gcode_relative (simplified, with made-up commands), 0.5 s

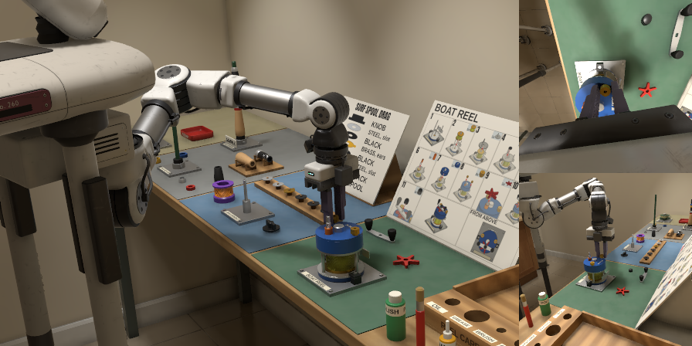R 663 -140 120, 0 0 -100, 100 -3 0, 22. Camera -443 -1269 744, 60 74 -31, 76 -65 -8

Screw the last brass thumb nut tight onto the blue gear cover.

G91 G1 X-0.1 Y0.0 Z0.0 A0.0 B0.0 C-0.2 S0.0
